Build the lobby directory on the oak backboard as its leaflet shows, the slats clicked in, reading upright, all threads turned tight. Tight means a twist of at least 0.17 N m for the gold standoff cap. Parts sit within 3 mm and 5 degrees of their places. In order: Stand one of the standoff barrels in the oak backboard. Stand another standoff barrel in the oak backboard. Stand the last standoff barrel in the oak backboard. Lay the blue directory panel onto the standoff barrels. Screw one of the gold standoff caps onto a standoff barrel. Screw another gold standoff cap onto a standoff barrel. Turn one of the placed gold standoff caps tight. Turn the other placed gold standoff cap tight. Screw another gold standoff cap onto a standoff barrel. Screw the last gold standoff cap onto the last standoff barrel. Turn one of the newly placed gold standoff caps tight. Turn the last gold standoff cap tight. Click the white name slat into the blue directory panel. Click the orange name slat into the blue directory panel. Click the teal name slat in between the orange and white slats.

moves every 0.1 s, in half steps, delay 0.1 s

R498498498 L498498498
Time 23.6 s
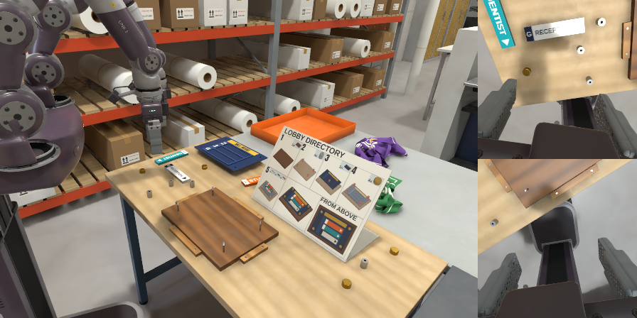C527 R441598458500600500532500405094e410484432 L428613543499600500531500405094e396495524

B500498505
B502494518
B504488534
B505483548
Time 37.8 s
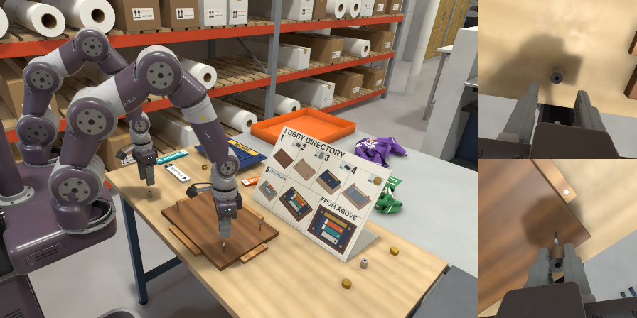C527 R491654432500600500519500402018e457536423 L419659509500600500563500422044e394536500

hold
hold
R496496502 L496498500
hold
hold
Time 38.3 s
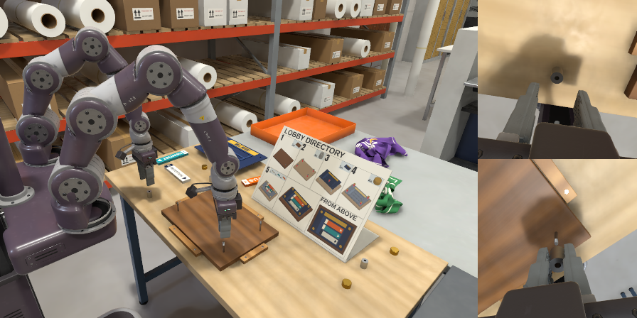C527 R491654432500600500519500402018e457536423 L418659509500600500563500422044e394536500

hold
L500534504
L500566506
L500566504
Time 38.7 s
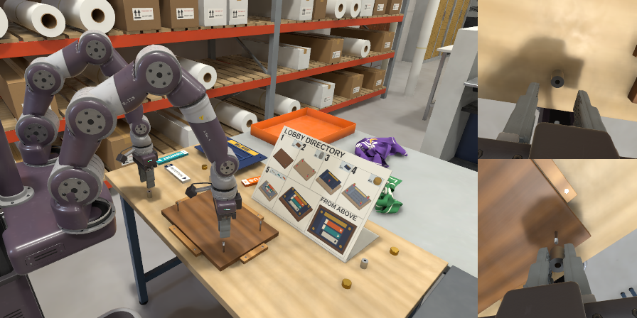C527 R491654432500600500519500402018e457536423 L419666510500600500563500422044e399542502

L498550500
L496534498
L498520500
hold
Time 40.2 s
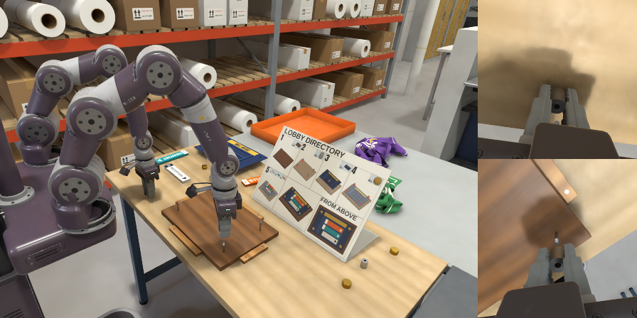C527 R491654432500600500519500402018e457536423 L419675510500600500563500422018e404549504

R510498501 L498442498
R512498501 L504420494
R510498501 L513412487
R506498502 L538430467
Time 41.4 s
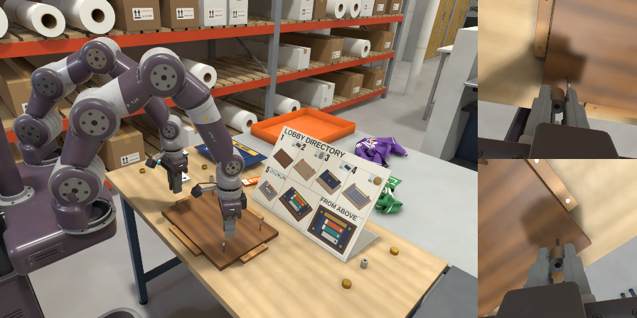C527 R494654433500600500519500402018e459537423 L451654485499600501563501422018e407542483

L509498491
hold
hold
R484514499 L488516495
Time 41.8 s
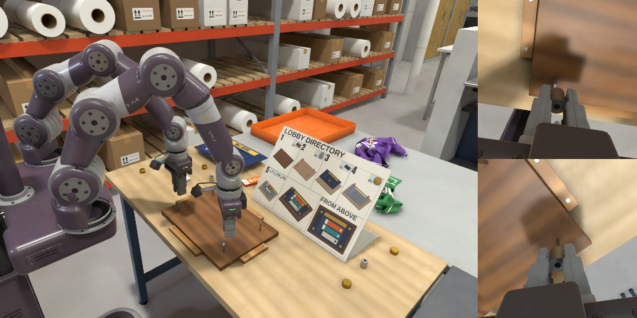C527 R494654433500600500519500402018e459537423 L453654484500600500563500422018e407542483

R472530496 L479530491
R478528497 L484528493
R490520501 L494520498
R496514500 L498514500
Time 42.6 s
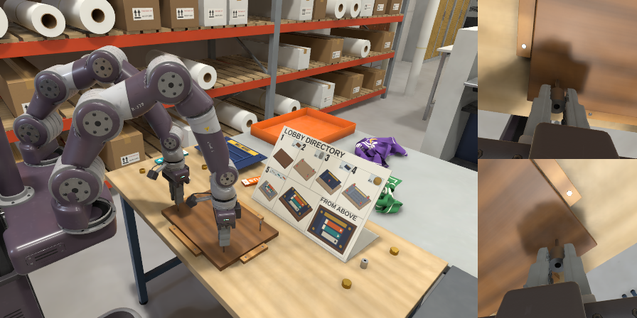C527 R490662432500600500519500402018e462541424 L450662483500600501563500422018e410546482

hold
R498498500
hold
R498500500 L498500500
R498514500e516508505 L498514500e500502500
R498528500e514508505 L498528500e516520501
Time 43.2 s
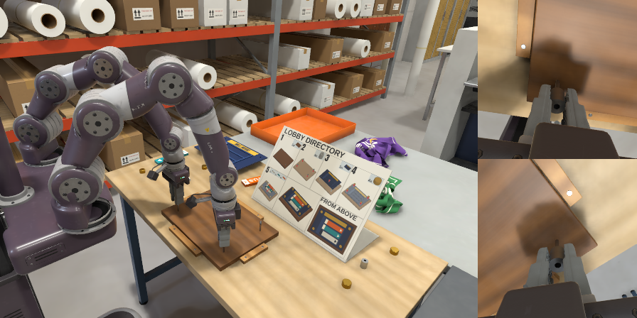C527 R490663432500600500519500402018e463542425 L450663483500600500563500422018e411548482

R498530500e522524505 L498532500e510512499
R498526500 L496528500e512522501
R498518500 L496520500e510518501
R498512500500500500526 L496512500500500500526e506512502
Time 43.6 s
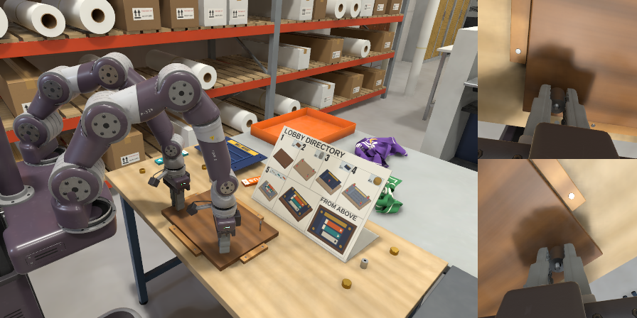C527 R490670432500600500519500402018e467547426 L450670483500600500563501422018e414552482

L498504500e504506502
Le502502502
hold
R496498500
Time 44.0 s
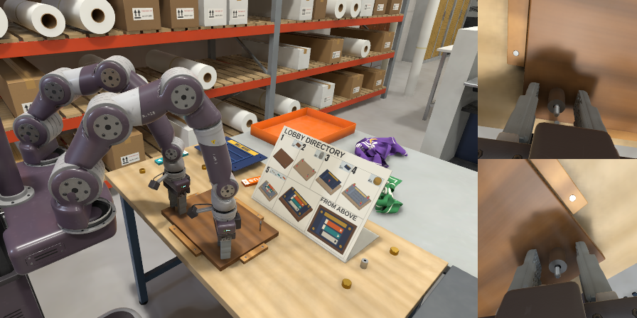C527 R490671432500600500519500402044e467548426 L450671483500600500563501422044e414553482

hold
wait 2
R498482500 L498470500
R498466500 L494440504
R498452500 L481424521
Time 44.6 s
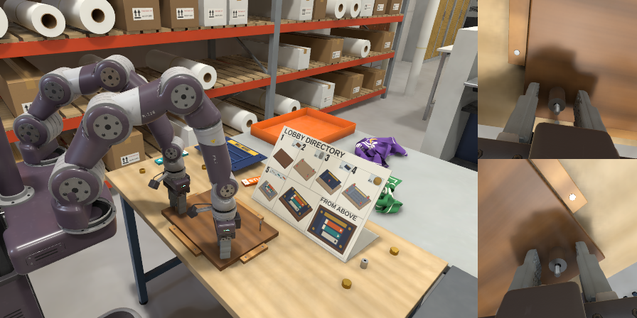C527 R490669432500600500519500402044e466545425 L450667483500600500563501422044e411548482

R500444498500498498500 L467426542
R510446493500484498500 L450450567
R525454488502470500500 L439480584
R537468482502464500500 L436494592
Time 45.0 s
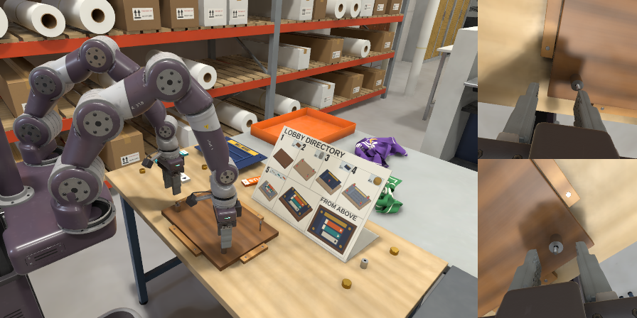C527 R492658431501600501527500404044e460538422 L442654494500600500563500422044e401538490

R547478477502462498500 L436498592
R548488475502462498500 L434498593
R548494473502462498500 L434500591
R548498473502462498500 L443500578
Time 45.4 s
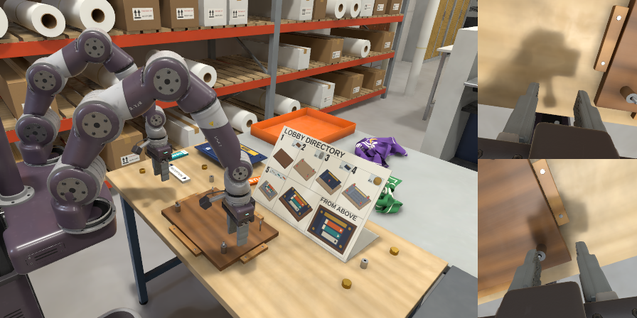C527 R503654426501600503553502415044e464539418 L429654514500600499563499422044e394536502

R550498475502462498500 L456498559
R550498475502462498500 L474498534
R550498475502464498500
R550498475504464498500
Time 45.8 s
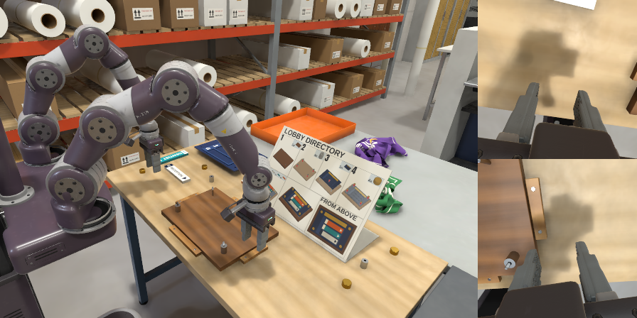C527 R514654421500600505575503434044e469544414 L421654524500600500563500422044e391535507

R548498473504462498500
R548496475502462498500
R548498475502464498500
R548498475502464498500
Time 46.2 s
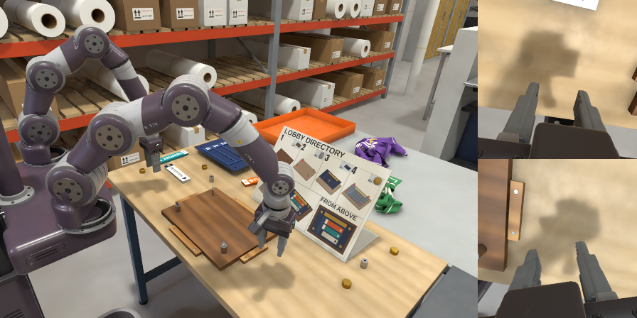C527 R526654415499600508591504458044e475551409 L421654524500600500563500422044e391535506

R546498475502462498500
R539496479502462498500
R531496484502462498500
R515498491502454498500
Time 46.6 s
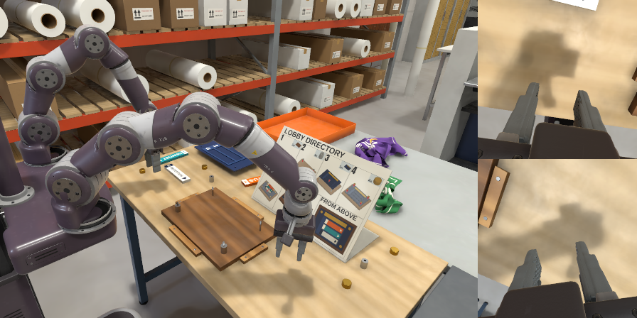C527 R536654410497600509599504486044e480559407 L422654524500600500563500422044e391535506

R502498498502446496500
R498498500504444494500
R496498500504446494500
R496498500502466496500
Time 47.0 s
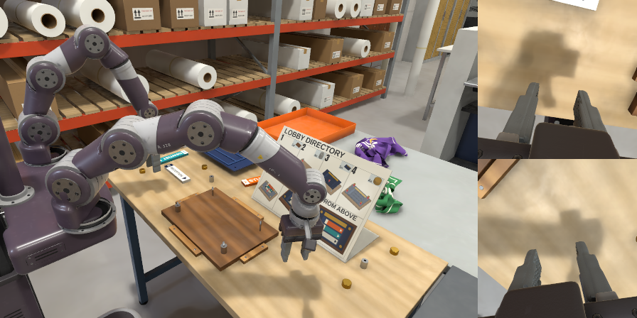C527 R537654409496599510596501526044e481560406 L421654524500600500563500422044e391535506

hold
hold
R498496500
hold
B503499500
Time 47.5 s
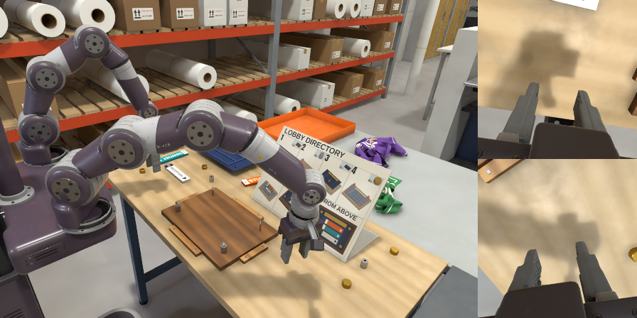C527 R537654409496599510593500536044e481560406 L421654524499600500563500422044e391535506

B511494500
B523489500
B535483500
B544479500
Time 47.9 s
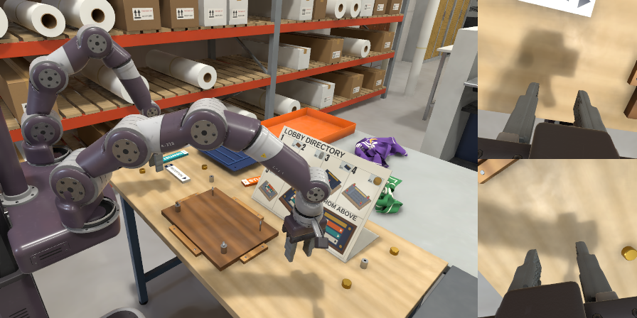C527 R544653411497599510593500536044e491560409 L428653526500600500563500422044e401535509

B551475500
B554474500
B555473500
B552475499
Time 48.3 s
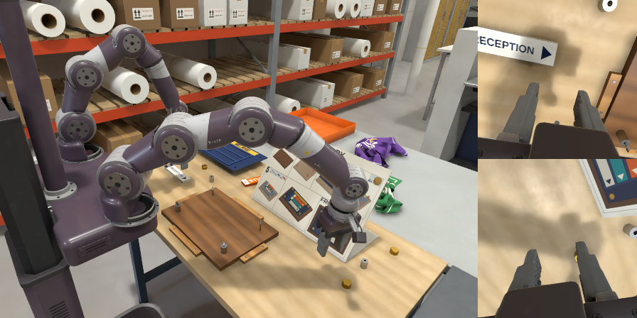C527 R569654417496599510593500536044e516560414 L453654532499600500563501422044e426535515

B547478499
B538482500
R494494500500500498500 L492498501500500498500 B527486500
B516492500
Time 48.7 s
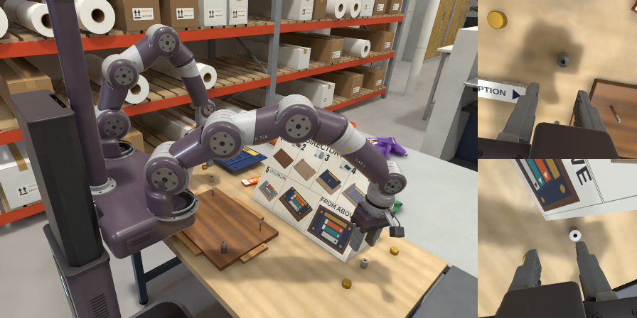C527 R590655422496599510594501535044e534559419 L474654537499600500563501422044e444535519

hold
R492494499
hold
hold
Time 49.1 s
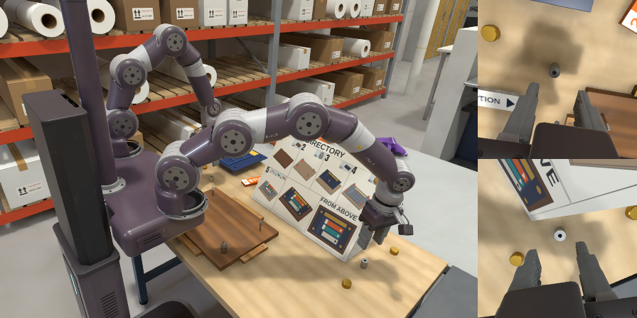C527 R591654422497599510594500535044e535559419 L476654537500600500563500422044e446535519

hold
hold
hold
hold
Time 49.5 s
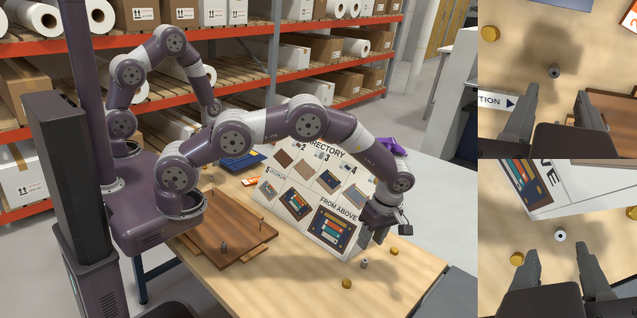C527 R592654422496599510594500535044e535559419 L477654537500600500563500422044e446535520

R498518502 L494520504
R502544506 L494544506
R502556506 L496558506
R502556504 L498560506
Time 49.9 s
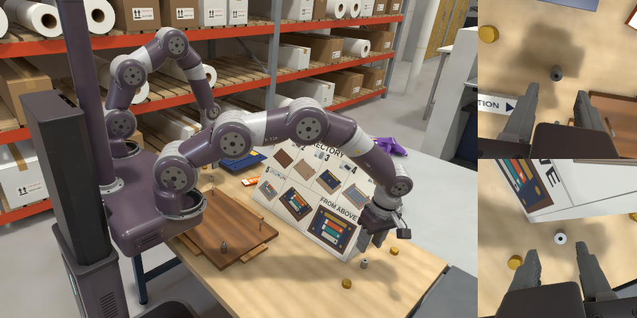C527 R592661423496599510594500535044e538565419 L476660538500600500563500422044e450541523

R498556502 L494558502
R496552500 L496552500
R496536500 L498536498
R498520500 L498520500
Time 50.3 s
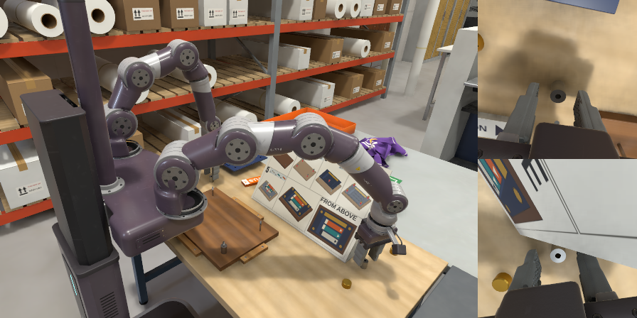C527 R592673423496599510594500535044e540573419 L476673538500600500563500422044e456549526

R498506500
hold
L498498500
R498496500500500500460 L498500500500500500460
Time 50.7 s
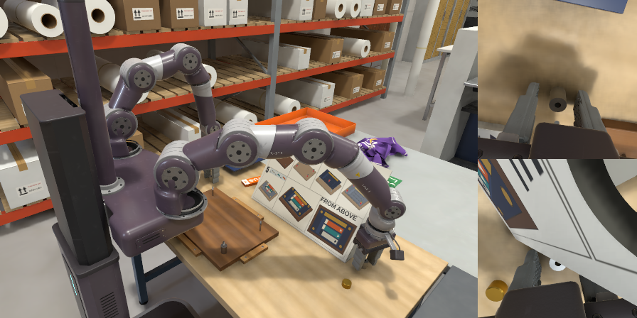C527 R592675423496599510594500535044e540574419 L475675538500600500563500422044e456550527

R498498500500500500460 L498500500500500500460
R498498500500500500471 L498498500500500500471
hold
hold
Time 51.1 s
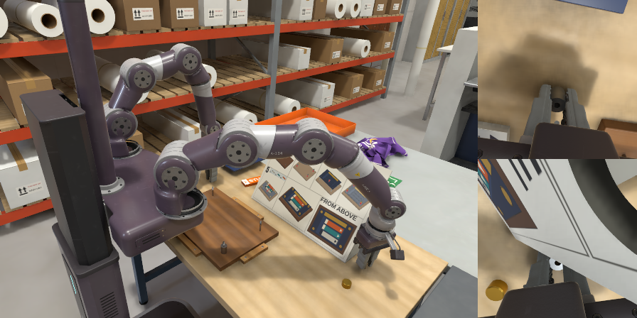C527 R593674423496599510594500535017e540574419 L475675538500600500563500422018e456550527

hold
R496472500 L498472500
R496444500 L498442498
R490418499 L495418490
R478412499 L499412478
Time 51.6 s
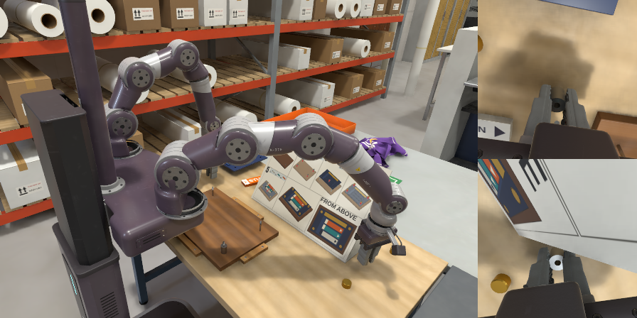C527 R592667423497599510594500535017e538566419 L476666538500600500563500422018e451542523

R450428503500496500500 L505430448
R422454507500492500500 L509458417
R409476516500492502500 L511480401
R406490528500492502500 L513492399
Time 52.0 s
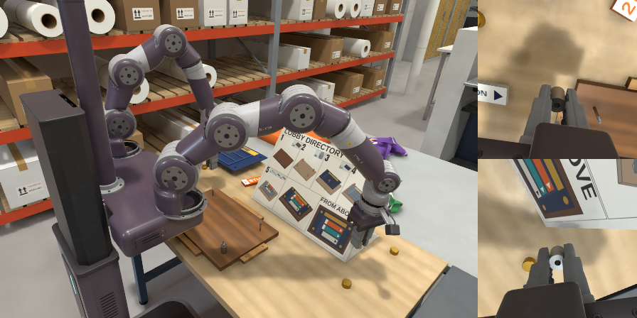C527 R580654424497600509592499539017e528549421 L477654525500600501563501422018e447534510

R406496540500492502500 L510498411
R407498546500492502500 L505500431
R409498550500490502500 L502500464
R409498554500490502500 L499498488498500498500
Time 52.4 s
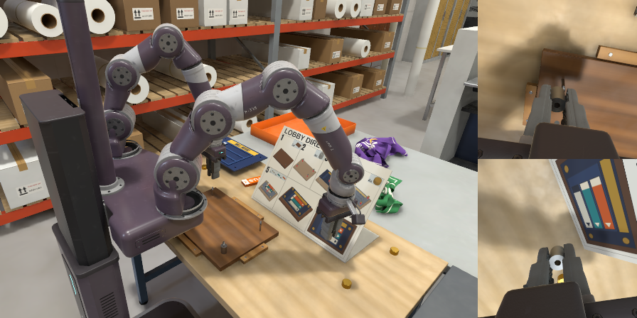C527 R561654433497600509590499544017e519540426 L480653508500600501563501422018e448533502

R412498556500492502500 L498498498
R411498554502492502500
R411498552502492502500
R411498552500492502500
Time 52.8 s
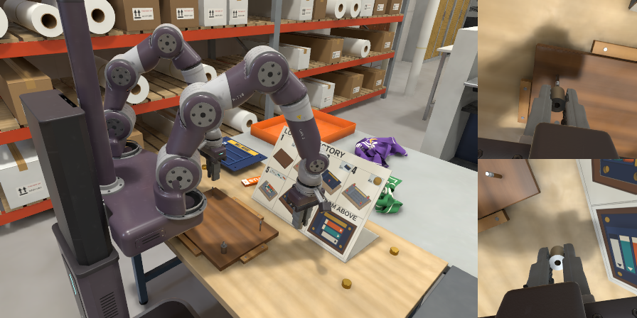C527 R542653444496600509587500550017e510535433 L480653507500600500563500422018e448533502

R409498554500492500500
R413496554502490500500
R427496545502490502500
R442498534502492502500
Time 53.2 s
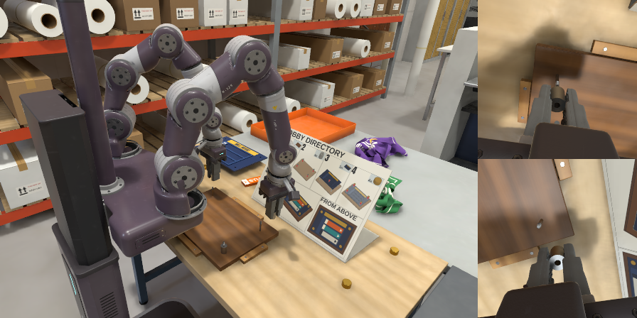C527 R524653455496600508583499555017e501531440 L480653507500600500563500422018e448533502

R467498520
R488498507
R496498500
hold
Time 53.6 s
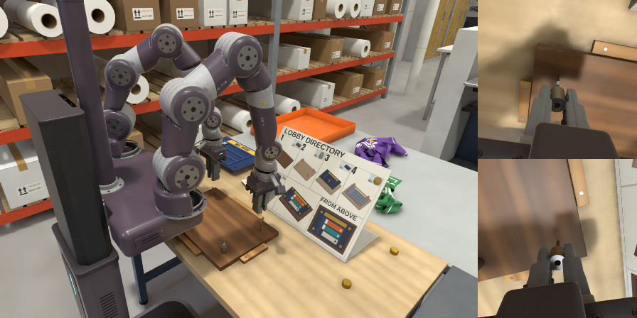C527 R518653459495600508582500557017e499531441 L480653507500600500563500422018e448533502

R498502498 L496502498
R503516490 L494516494
R507528484 L491528493
R505528486 L494528494
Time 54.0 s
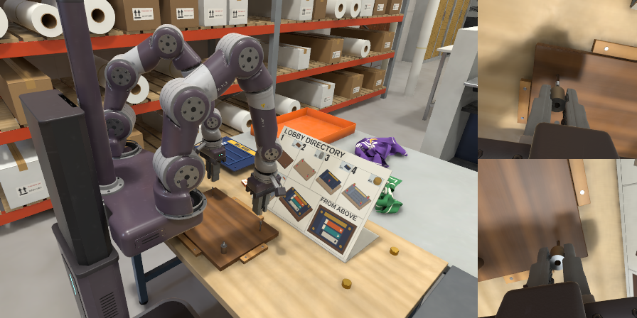C527 R519656457495600508582500557017e501534441 L479656507500600500563500422018e450535502

R502522494 L498522498
R498514500 L498514500
R496508500 L498508500
R498506500 L496506498
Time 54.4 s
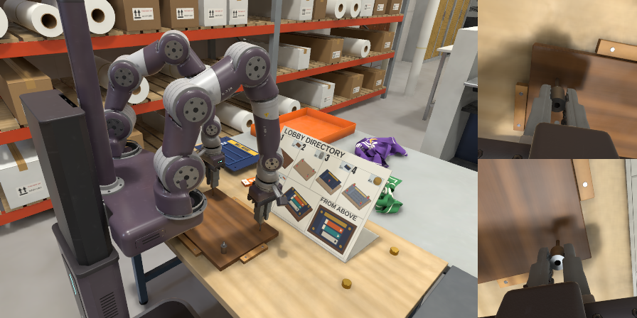C527 R519660456495600508582500557017e504537442 L479661506500600500563500422018e453538502

R498504500 L496506498
R498502500
hold
L498498500
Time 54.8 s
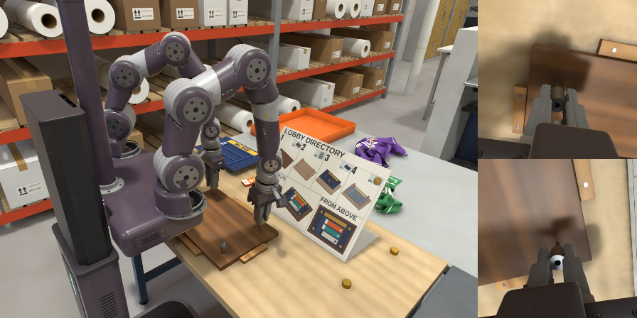C527 R519662456495600508582500557017e504538442 L479662506500600500563500422018e454539502

hold
R498500500 L498502500
R498514500 L498514500
R498528500 L498528500
R498532500 L498530500
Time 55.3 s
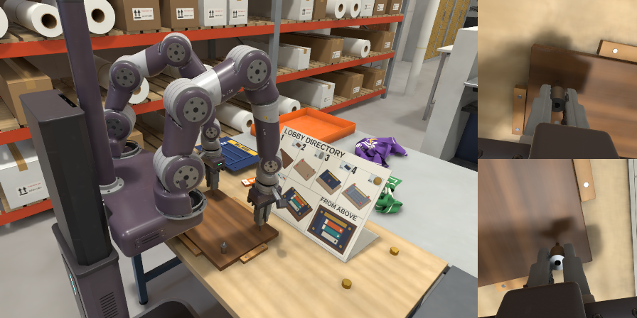C527 R519664456495600508582500557017e506541443 L479664506500600500563500422018e456541503

R498526500 L498528500
R498518500 L498520500
R498510500502500500527 L498512500500500500526
R498504500
